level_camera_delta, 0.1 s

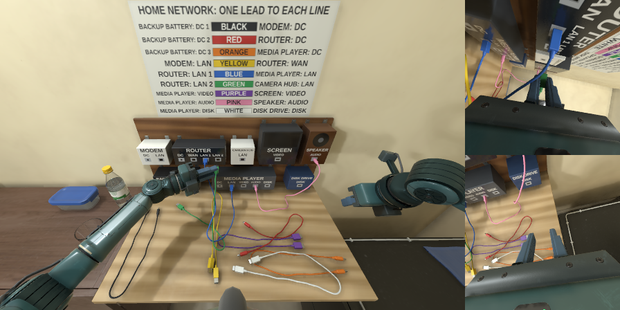R 343 372 306, 0 87 50, 100 0 0, 30. L -68 390 467, 87 0 49, 0 -100 0, 12. Base. Head 0 34. Camera 588, 0 56 83, 100 0 0

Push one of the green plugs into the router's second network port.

R500500500 L501497520500501499488 B500500500
